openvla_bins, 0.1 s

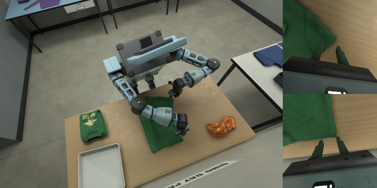R 301 325 1009, 13 72 68, 94 -32 16, 42. L 286 31 1178, -1 52 86, 94 -29 19, 42. Base. Camera 1131, -7 -49 -87

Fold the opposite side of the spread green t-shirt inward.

134 133 133 129 130 129 98 131 131 134 128 132 129 97 128 128 128
